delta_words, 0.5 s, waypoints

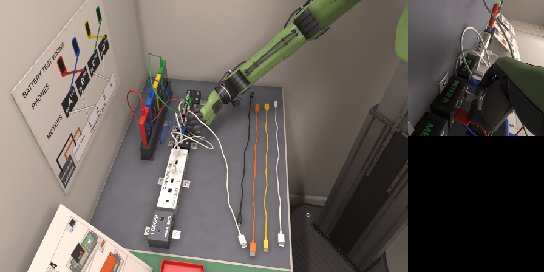R -65 770 793, -92 39 5, -6 -1 -100, 2, tips 17 34 106, 18 57 109, 6 45 64, -10 43 57. Base. Camera 824, 0 73 69, 100 0 0

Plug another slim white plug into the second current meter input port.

R right 2 down 2 tipaway 0 close 2t501505498i501495497m500500500r500500500 B500500500
